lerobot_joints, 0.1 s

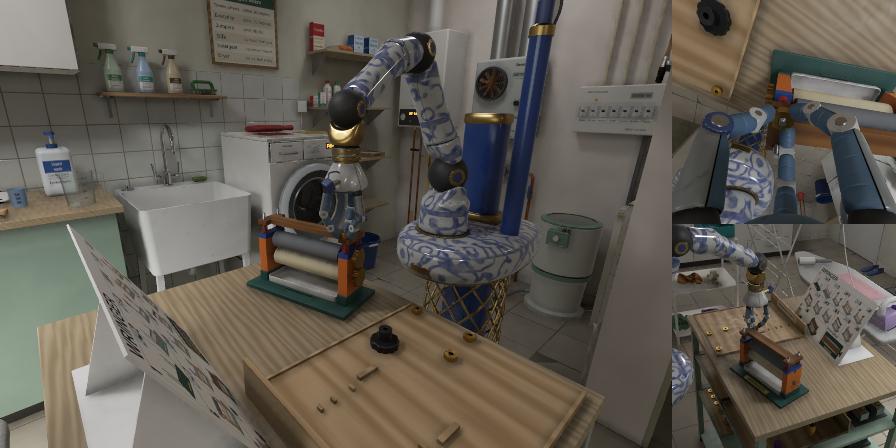R joints 31 18 37 106 -13 60 108, 479 0 193, 0 0 -100, -12 -99 0, 17, tips 0 -19 146, 15 6 146, -11 11 146. Torso joints 568. Base. Camera 1005 517 444, -66 -69 -30, -72 69 1
{"j1.pos": 31.2, "j2.pos": 18.5, "j3.pos": 37.4, "j4.pos": 106.2, "j5.pos": -12.8, "j6.pos": 59.6, "j7.pos": 108.1, "grip.pos": 12, "thumb_x.pos": 0.0, "thumb_y.pos": -18.6, "thumb_z.pos": 145.8, "index_x.pos": 15.3, "index_y.pos": 6.0, "index_z.pos": 146.1, "middle_x.pos": -10.9, "middle_y.pos": 10.6, "middle_z.pos": 145.5, "t1.pos": 567.6, "forward.pos": 0.0, "left.pos": 0.0, "turn_left.pos": 0.0}

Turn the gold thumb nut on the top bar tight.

{"j1.pos": 31.4, "j2.pos": 18.6, "j3.pos": 37.7, "j4.pos": 106.2, "j5.pos": -13.0, "j6.pos": 59.6, "j7.pos": 105.9, "grip.pos": 2, "thumb_x.pos": 0.0, "thumb_y.pos": -1.0, "thumb_z.pos": 136.7, "index_x.pos": -9.4, "index_y.pos": -3.3, "index_z.pos": 131.1, "middle_x.pos": 4.1, "middle_y.pos": -11.4, "middle_z.pos": 130.6, "t1.pos": 567.8, "forward.pos": 0.0, "left.pos": 0.2, "turn_left.pos": 0.0}
